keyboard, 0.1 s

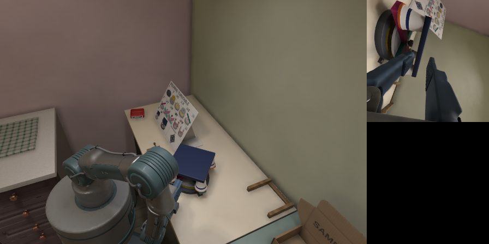R -22 860 669, 37 0 93, 0 -100 0, 32. Base. Camera 1022, 0 61 79, 100 0 0

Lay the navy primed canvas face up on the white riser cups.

> a2 r5 s5
